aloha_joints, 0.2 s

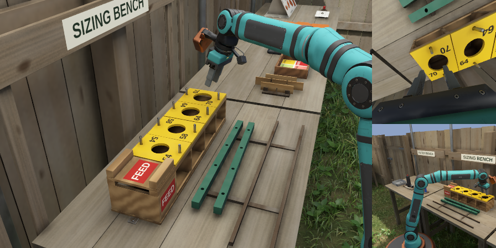R joints 15 13 80 12 73 -31, 830 -166 185, 27 13 -95, -24 97 6, 44. Camera -2 736 718, 64 -59 -50, -69 -73 -2
[0.269, 0.232, 1.395, 0.211, 1.280, -0.541, 0.40]

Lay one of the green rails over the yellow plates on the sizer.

[0.260, 0.159, 1.483, 0.210, 1.267, -0.345, 0.41]
